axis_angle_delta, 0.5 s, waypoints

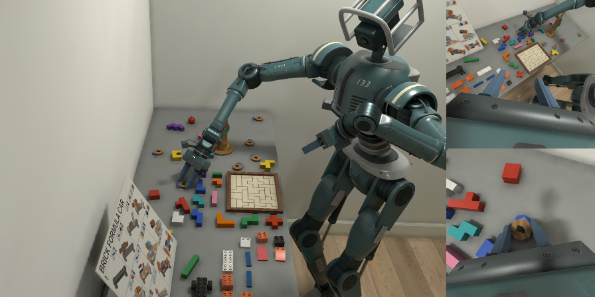R 637 -253 16, 60 15 -79, 24 -97 0, 41. L 419 235 394, 24 -66 -71, -94 -34 0, 62. Base. Camera 1231 1304 1135, -38 -78 -50, -91 42 3

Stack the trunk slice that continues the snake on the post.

right position: -0.8 -0.5 3.1; rotation: -0.03 -0.03 -1.00 0.9; gripper: 3.1
left position: 0.0 0.0 0.0
base: 0.0 0.0 0.0
